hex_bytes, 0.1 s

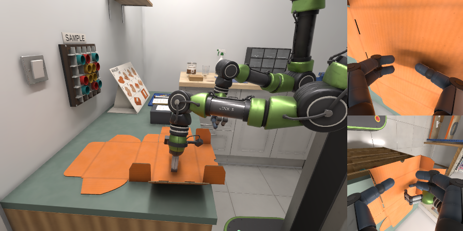R 186 311 655, -11 76 -64, 9 -64 -77, 40, tips 0 -29 130, 12 28 130, -12 28 130. L 12 407 563, -8 91 40, -4 40 -91, 38, tips 0 27 128, 12 -28 130, -12 -28 130. Base. Camera 1240, 1 38 93, 100 -3 0

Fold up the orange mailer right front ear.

8197A5862800800800B068008008008008008008008008008008008008008008008A2800800800800800800800800800800800800
